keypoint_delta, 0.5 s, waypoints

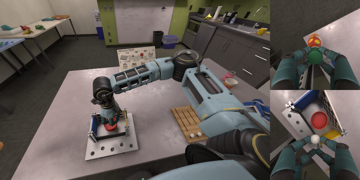R -109 457 244, 1 100 0, 37 0 93, 19, tips 19 -17 130, 19 19 131, -19 8 129, -19 -3 129. L -611 278 109, 0 100 0, 28 0 96, 16, tips 19 16 130, 19 -16 130, -19 -13 130, -19 12 130. Base. Camera 1424, 0 71 71, 100 0 0

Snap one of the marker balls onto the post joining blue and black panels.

R391514456504500513492500487t500509497i500484494m500490495r500510495 L501498500496499486505499515t499475487i507536476m508528483r508471483 B500500500
